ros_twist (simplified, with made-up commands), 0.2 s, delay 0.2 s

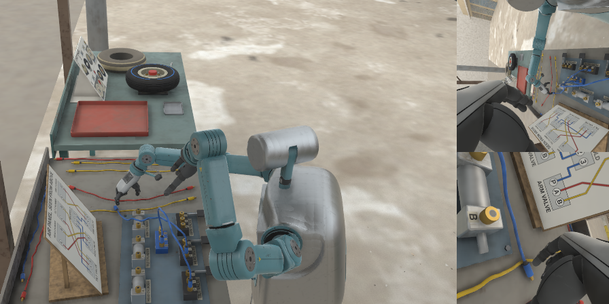R 698 -310 894, 9 -33 -94, 71 68 -18, 52, tips 16 0 124, 15 90 124, 7 44 74. L 388 277 1392, 58 5 -81, 0 100 6, 96, tips 15 12 123, 21 -106 124, 4 -106 125. Base. Camera 145 1435 2153, 8 -87 -49, -99 -12 7

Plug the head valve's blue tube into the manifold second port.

right_twist: {linear: {x: 0.042, y: 0.045, z: -0.030}, angular: {x: -0.06, y: -0.43, z: 0.33}}
right_gripper: {position: 0.026}
right_thumb: {thumb_x: 0.003, thumb_y: 0.026, thumb_z: -0.029}
right_index: {index_x: 0.007, index_y: -0.036, index_z: 0.003}
right_middle: {middle_x: 0.000, middle_y: 0.000, middle_z: 0.000}
left_twist: {linear: {x: 0.000, y: 0.000, z: 0.000}, angular: {x: 0.00, y: 0.00, z: 0.00}}
left_gripper: {position: 0.096}
left_thumb: {thumb_x: 0.000, thumb_y: 0.000, thumb_z: 0.000}
left_index: {index_x: 0.000, index_y: 0.000, index_z: 0.000}
left_middle: {middle_x: 0.000, middle_y: 0.000, middle_z: 0.000}
cmd_vel: {linear: {x: 0.000, y: 0.000}, angular: {z: 0.00}}
